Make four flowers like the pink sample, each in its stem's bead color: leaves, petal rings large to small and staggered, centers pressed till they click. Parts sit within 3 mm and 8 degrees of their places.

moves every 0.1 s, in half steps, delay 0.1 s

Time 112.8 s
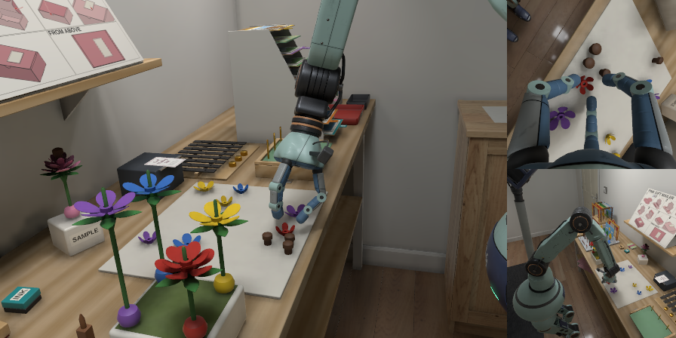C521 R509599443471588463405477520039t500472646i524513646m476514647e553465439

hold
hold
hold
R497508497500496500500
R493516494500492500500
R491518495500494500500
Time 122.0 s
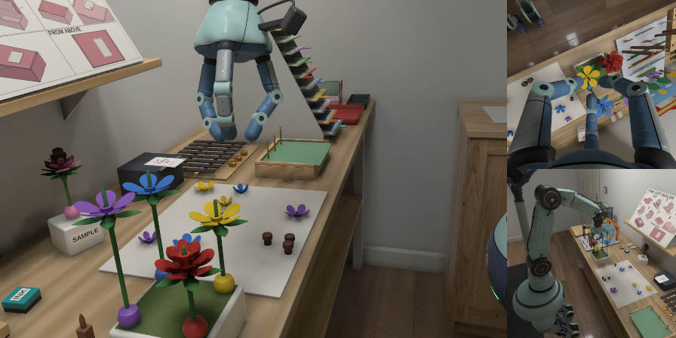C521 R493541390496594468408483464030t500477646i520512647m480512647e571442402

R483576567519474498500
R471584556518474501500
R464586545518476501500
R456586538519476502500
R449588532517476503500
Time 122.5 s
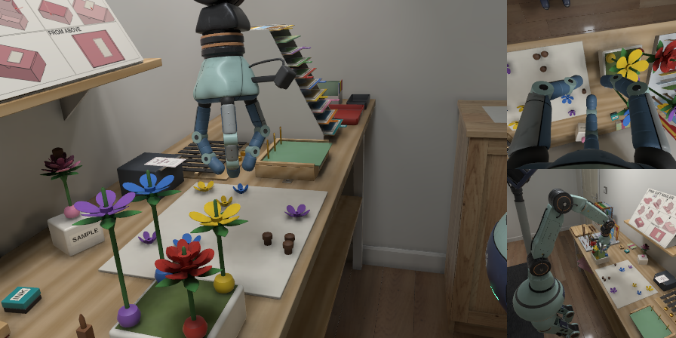C521 R487563406503598483420492441031t500476646i520512647m480512647e554452406

R445586528515478504500
R441586525515480504500
R439586521513482505500
R439582520511486506500
R440576517509490505500
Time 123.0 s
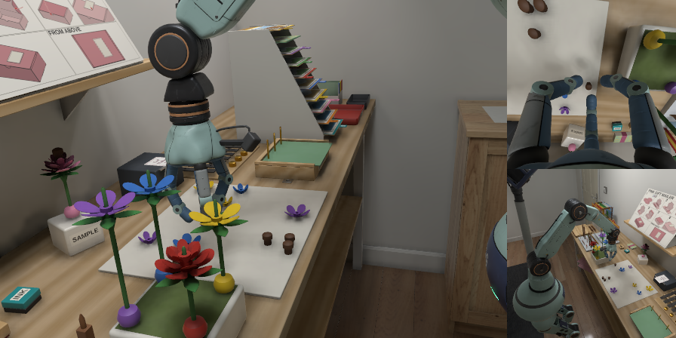C521 R472586414502600496433499426031t500476646i520512647m480512647e535469408

R448562511504492505500
R463544506503494503500
R480526505
R492510502
hold
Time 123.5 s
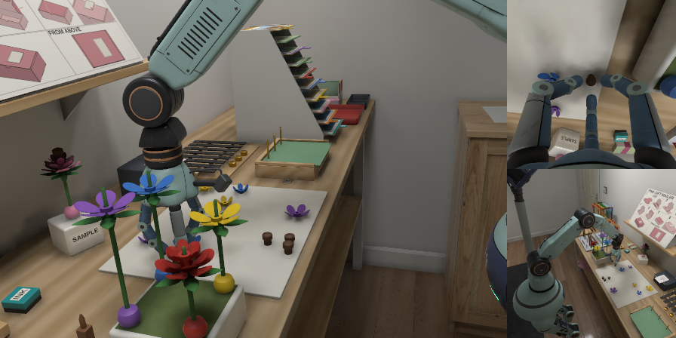C521 R462598417501600500437500423032t500476646i520512647m480512647e528480408

hold
hold
hold
R500516500
R498528501
R498530501
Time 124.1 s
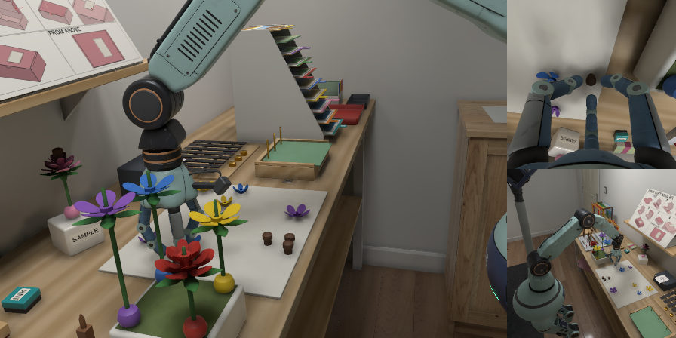C521 R462599417500600500437500423031t500476646i520512647m480512647e527480408

R498522501
R500512500
R500504500
hold
Rt500505500i495497500m504497500
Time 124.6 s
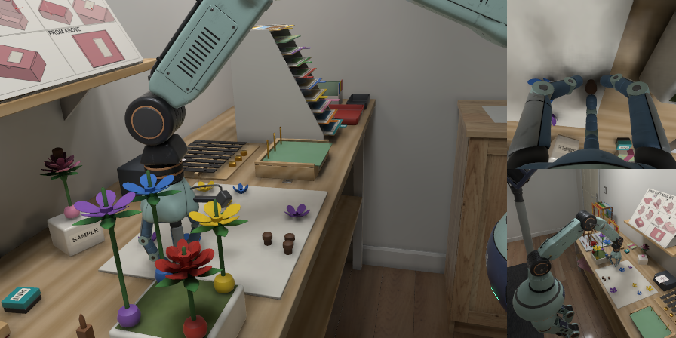C521 R462604417500600500437500423031t500476646i520512647m480512647e526484409

hold
Rt500505500i495497500m504498500
Rt500505500i495497499m505498500
Rt500505500i495497499m505498500
Rt500505500i495497500m505497500
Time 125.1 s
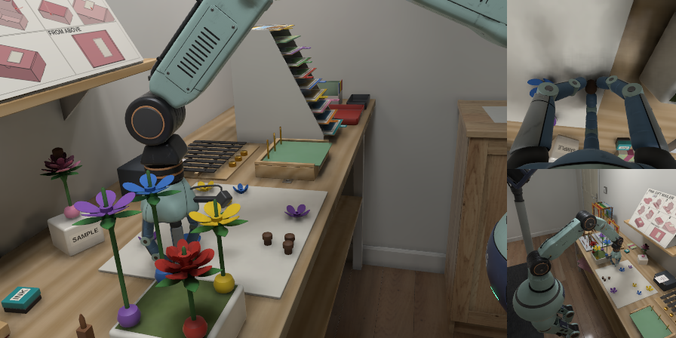C521 R462604417500600500437500423017t500484647i514508647m485509647e526484409

Rt500501500i499499500m501499500
Rt500503498i496497497m505497497
hold
hold
R500498500m504498498
R500490500i496499499
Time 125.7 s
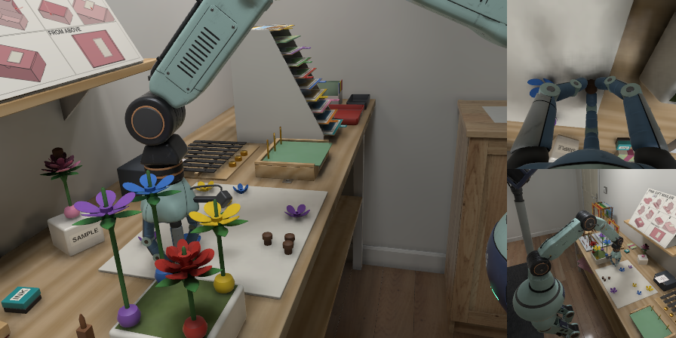C521 R462604417500600500437500423015t500484646i513507646m487508647e526484409

R500480500
R500468500
R500458500
R500458500
R500466500
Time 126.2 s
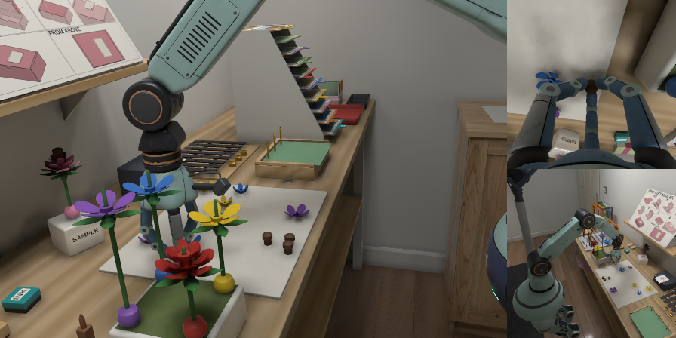C521 R461596417500600500437500423015t500485646i513508647m486508647e529478408

R500482500
R500494500
hold
hold
R514482496500498500500
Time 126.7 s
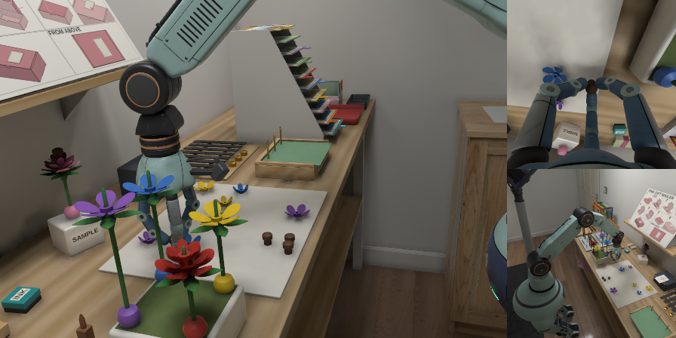C521 R462593417500600500437500423015t500485646i513508647m486508647e530477408

R529460491500496500500
R542436487501494502500
R551424485500492500500
R553418482500488500500
R552418478500486500500
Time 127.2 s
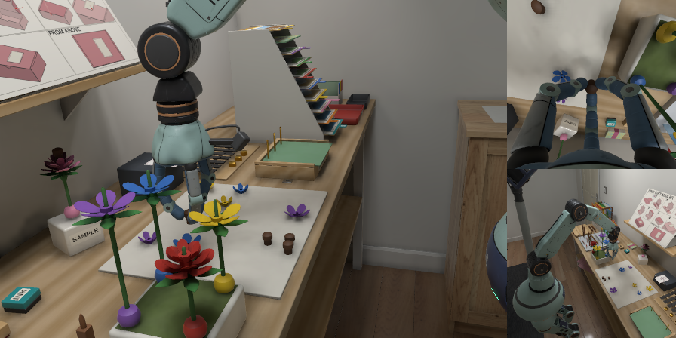C521 R472578414499600500441500419015t500485646i513508647m486508647e539465406

R549418473500486500500
R547418467499486498500
R543420460499484498500
R536424450498482501500
R523434434498482501500i496498498m503497498
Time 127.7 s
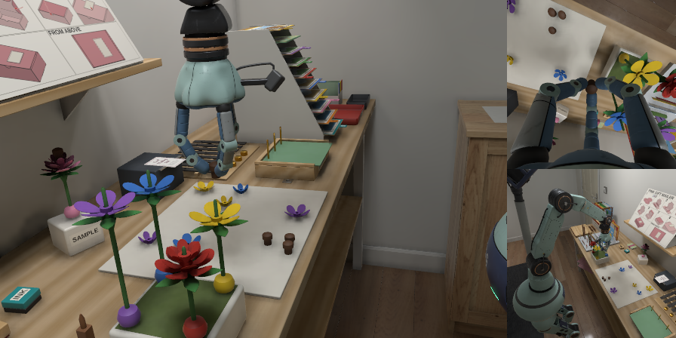C521 R484556405498600500453499412015t500485646i513508647m486508647e557449402

R508448421500484500500
R490474412500486500500
R476496405497486499500
R466516408497486499500
R466528412498486501500
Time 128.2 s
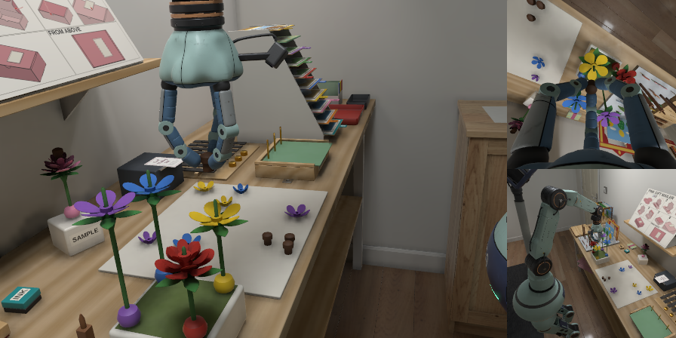C521 R482548379498600499468498405015t500484646i513508646m486508647e560447393

R475534417499490503500
R484534423498494501500
R493526442498496501500
R498518463
R501508482
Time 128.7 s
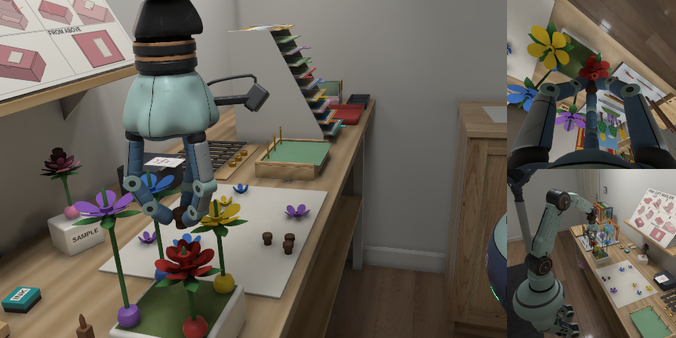C521 R478556362497600499474498404015t500484646i513508646m486508646e553452386

hold
hold
hold
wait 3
R501508502
R501516502503500501500
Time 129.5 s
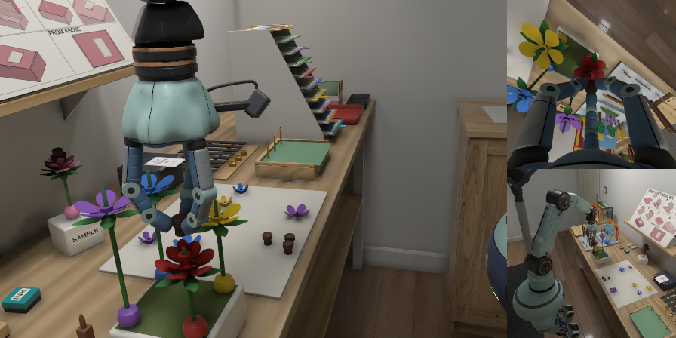C521 R478556361497600498474497404015t500484646i513508646m486508646e553452386

R501516502
R500512500
R500510500
R500510500
R500512500
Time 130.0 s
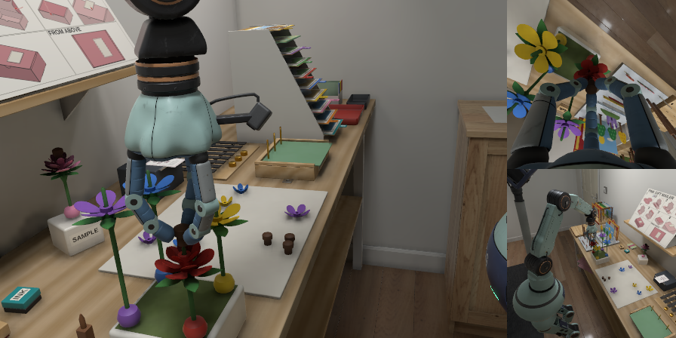C521 R478560361497600499474498404015t500484646i513508646m486508646e551453385

R500512500
R500508500
hold
Ri497497498m505498498
hold
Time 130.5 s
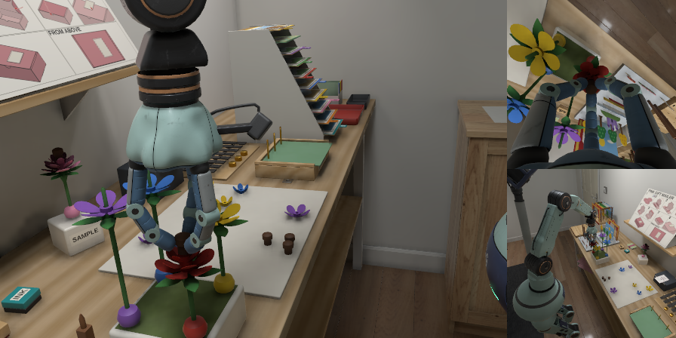C521 R478562361497600499474498404015t500484646i513508646m486508647e551454385

Rt500505498i494495497m508496497
Rt500515493i482489489m519489489
Rt500525485i471483477m530483477
R503504501t500529480i466481469m535480469
R503508501t500528481
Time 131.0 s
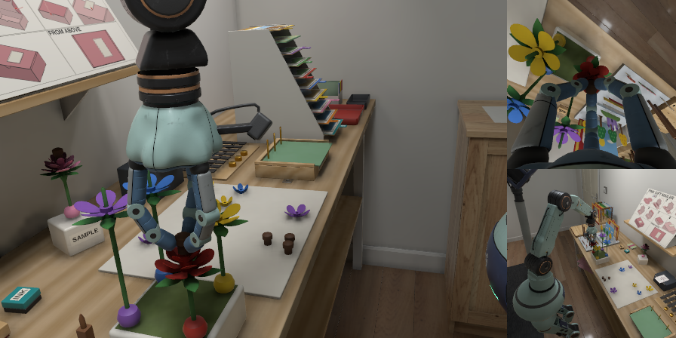C521 R478562361497600499474498404012t500486646i512506645m487508646e551454385

R500512500i467481470
R500514500i467481471
R500518500
R500522500
R502526499
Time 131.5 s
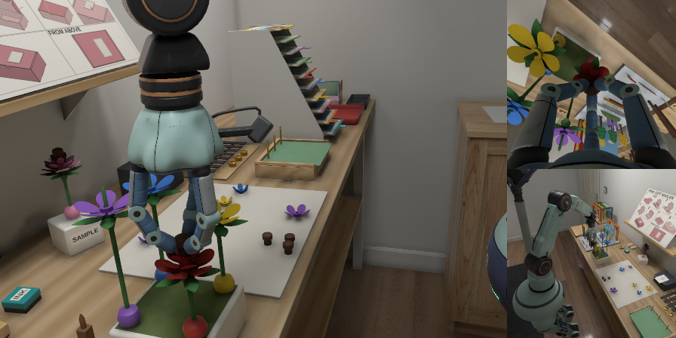C521 R478563362496600499474498404011t500487645i511507645m487508646e550454385

R502530499
R502530499
hold
hold
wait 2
R502520499
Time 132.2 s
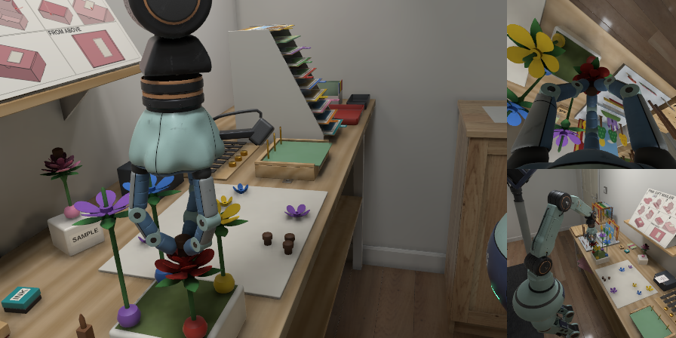C521 R478563362495600499474498404011t500487644i511507644m487508645e550454385

R502510499
R502504499
R502500499
R502498499
R502496499
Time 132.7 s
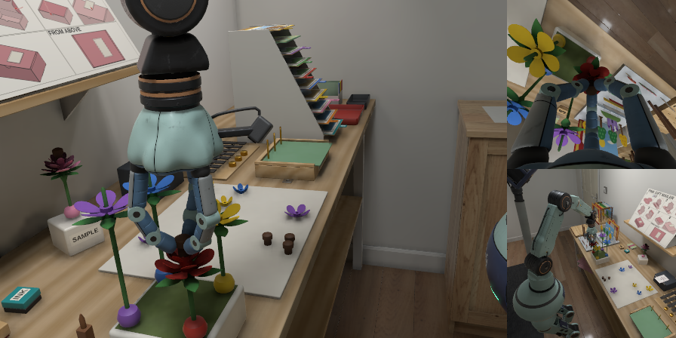C521 R478563362497600499474498404011t500487645i511507645m487508646e550454385

hold
hold
R502496499
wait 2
R502498499t500514492i481489488m520488488
R502500499t500501500i499500500m501500500
Rt500498500i502501500m498501500
Rt500496500i503502500m497502500
Ri503501499
R500498500
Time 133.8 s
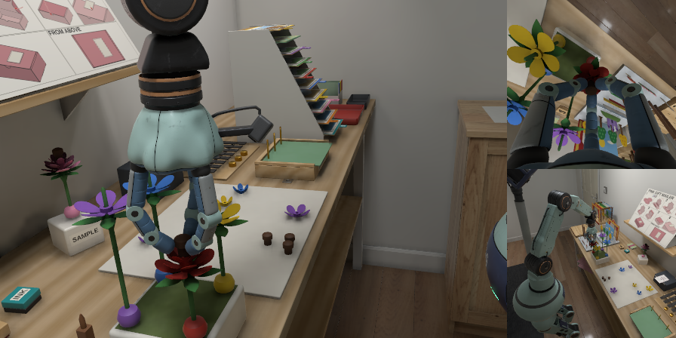C521 R478563361497600499474498404019t500483645i513508645m483510647e550454385

R500482500i502501500m499501499
R502466504t500495500i506503501m496503499
R511462528502498499500t500487501i512507501m489506500
R522470556504496498500t500487501i512507501
R529478581506492499500t500491501m492504501
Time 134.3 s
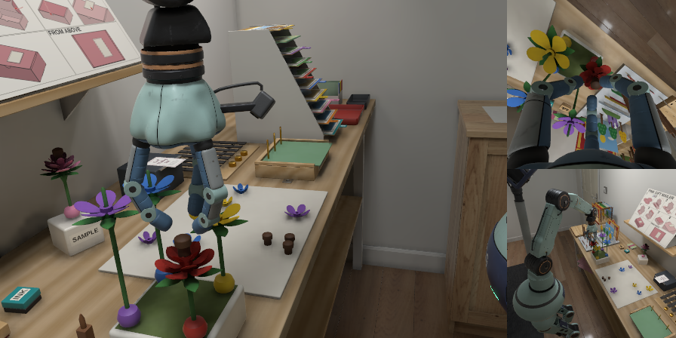C521 R481556367497600500475500403041t500472646i524514646m475515646e555450388

R531486596508490498500t500496501
R527494602510488498500t500498500
R519502603512484497500
R511510605512482497500
R502516605514482496500i501500500
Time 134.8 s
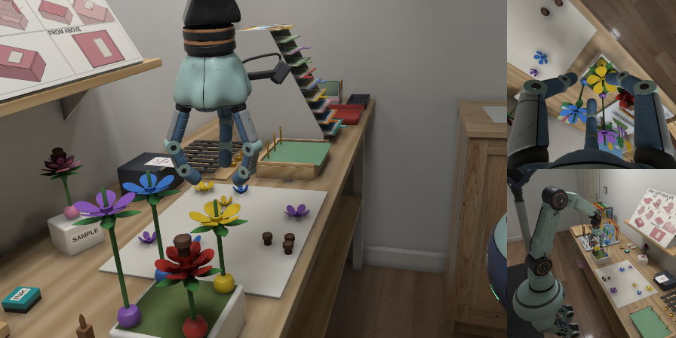C521 R487555395498600508488508401049t500467646i528516646m472517647e562446396

R498522605514480498500
R492526601515480500500
R487532601517480499500
R482536599517478499500
R478540596516478501500
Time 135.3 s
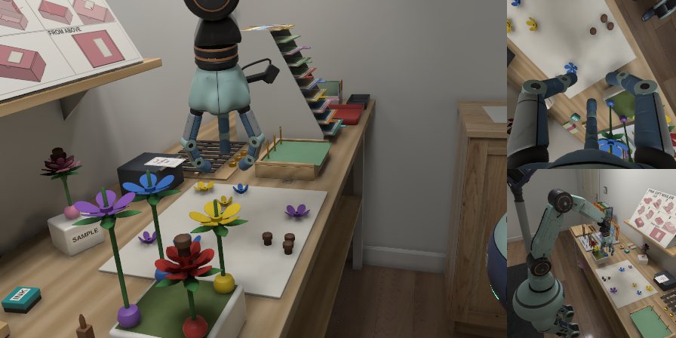C521 R485562423497598521508521402050t500467646i529516646m472517647e556450403

R478542596517478503500
R475544593517478503500
R472546592517476503500
R471546590515478504500
R470548593515478504500
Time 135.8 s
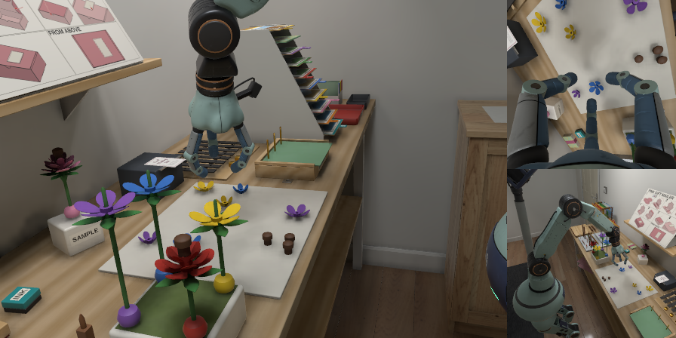C521 R478574449489594532527534410050t500467646i529516646m472517647e548458412

R470548591516478506500
R471548590514480507500
R471548590513482505500
R471548590511482506500
R472548592511484506500
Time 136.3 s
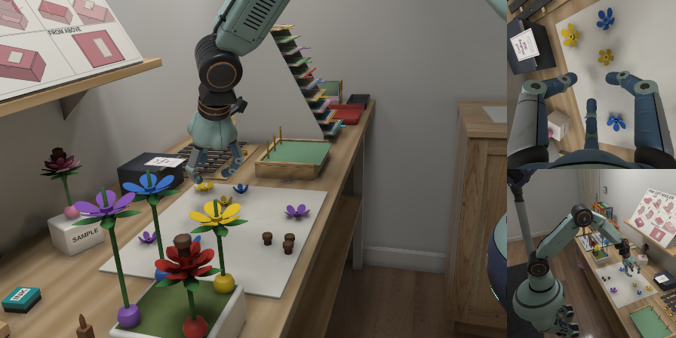C521 R470587475479589540541545421050t500467646i529516646m472516647e540470424

R474546596510486507500
R477544592507490506500
R482538585506492504500
R486528564
R491518542
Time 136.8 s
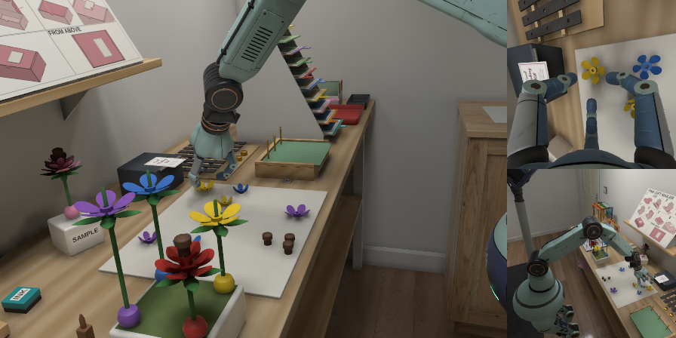C521 R465598498473586543547551428050t500467646i529516646m472517647e536484437

R494508520
R496502506501500502500
hold
hold
R500500500
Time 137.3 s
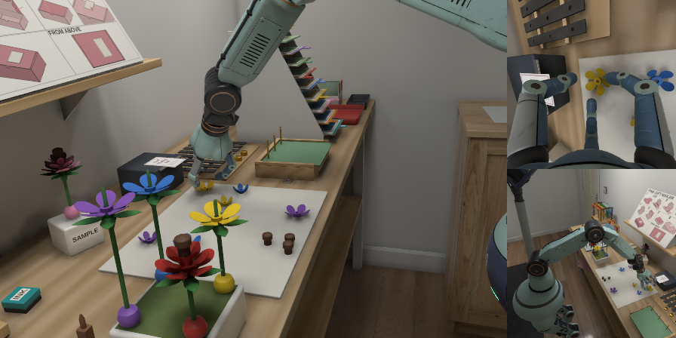C521 R464599501472586543546551428050t500467646i529516646m472517647e536486438

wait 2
R495510504500502500500
R493520510
R493522510500502500500
R496520506
R499516503
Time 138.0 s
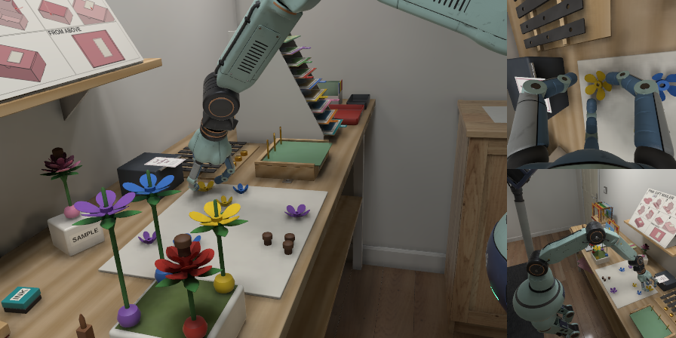C521 R463602502473586544545551427050t500467646i529516646m472517647e534490440

R500514500
R500508500
hold
hold
Rt500504500i496498500m504498500
hold
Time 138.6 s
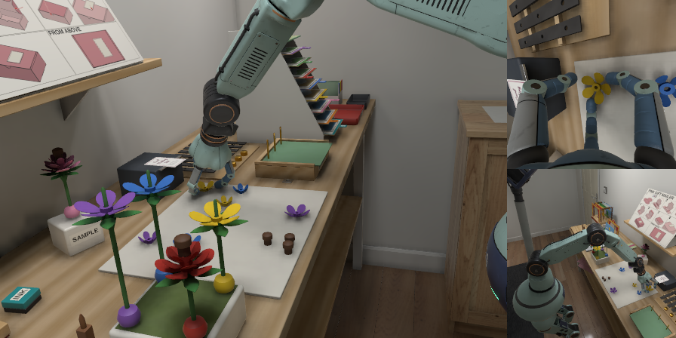C521 R463604502473586544545551427048t500468646i528516646m472516646e534492440

Rt500504500
Rt500504500i496498500m504498500
Rt500501500i499500500m501500500
Rt500499500
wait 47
R500492500
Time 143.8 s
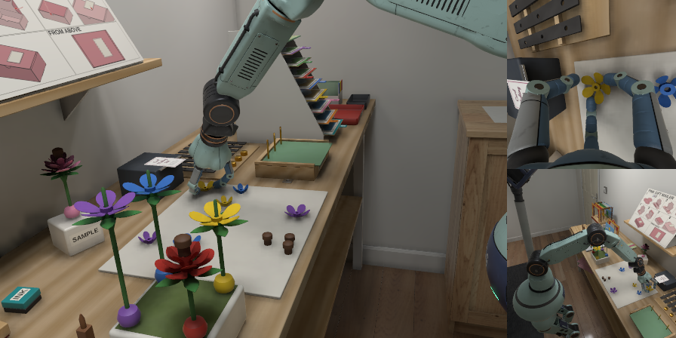C521 R463605502473586544545551427042t500471646i526514646m475514647e534492440

R500480500
R503466497
R507460490
R508464485
R510476484
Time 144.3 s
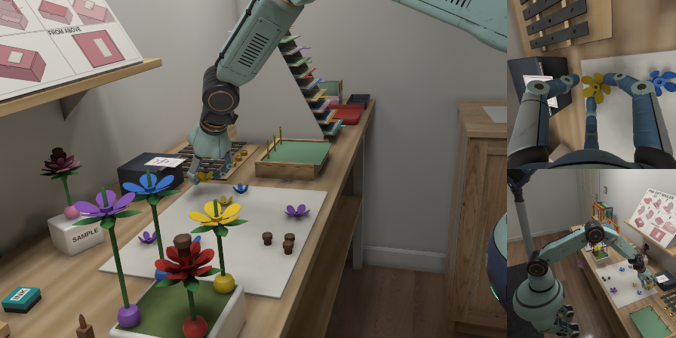C521 R464596501473586544545552427042t500471646i526514646m475514647e536485438

R507488490
hold
R499500498
hold
R500500500
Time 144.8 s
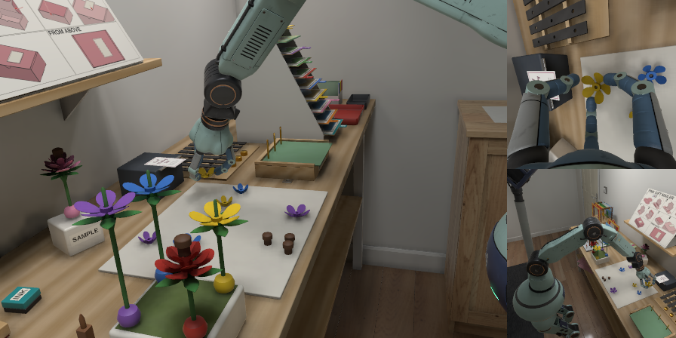C521 R465595499473586544545551427042t500471646i526514646m475514647e537483437

hold
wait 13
R502490477
R506478451500498500500
R509466430500496500500
R511458415500496500500
